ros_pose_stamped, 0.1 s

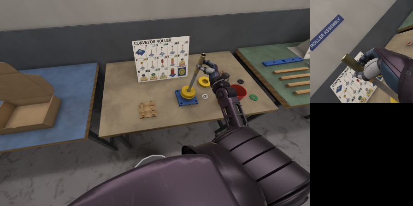R 473 -417 311, 87 50 0, 50 -87 -1, 20, tips 12 22 104, 19 54 105, 6 54 105, -8 35 47, -18 35 43. Base. Camera 114 -28 693, 49 -19 -85, -36 -93 0
pose: {position: {x: 0.4728, y: -0.4173, z: 0.3109}, orientation: {x: -0.685, y: -0.182, z: -0.681, w: 0.185}}
gripper: {position: 0.0195}
thumb: {thumb_x: 0.0122, thumb_y: 0.0217, thumb_z: 0.1044}
index: {index_x: 0.0194, index_y: 0.0537, index_z: 0.1053}
middle: {middle_x: 0.0055, middle_y: 0.0539, middle_z: 0.1052}
ring: {ring_x: -0.0085, ring_y: 0.0354, ring_z: 0.0468}
little: {little_x: -0.0183, little_y: 0.0351, little_z: 0.0428}
base: {forward: 0.0000, left: 0.0000, turn_left: 0.000}

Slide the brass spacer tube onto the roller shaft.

pose: {position: {x: 0.4729, y: -0.4177, z: 0.3014}, orientation: {x: -0.685, y: -0.182, z: -0.681, w: 0.184}}
gripper: {position: 0.0051}
thumb: {thumb_x: 0.0144, thumb_y: 0.0377, thumb_z: 0.0995}
index: {index_x: 0.0183, index_y: 0.0447, index_z: 0.1025}
middle: {middle_x: 0.0047, middle_y: 0.0455, middle_z: 0.1019}
ring: {ring_x: -0.0087, ring_y: 0.0352, ring_z: 0.0470}
little: {little_x: -0.0180, little_y: 0.0352, little_z: 0.0428}
base: {forward: 0.0001, left: -0.0001, turn_left: 0.000}
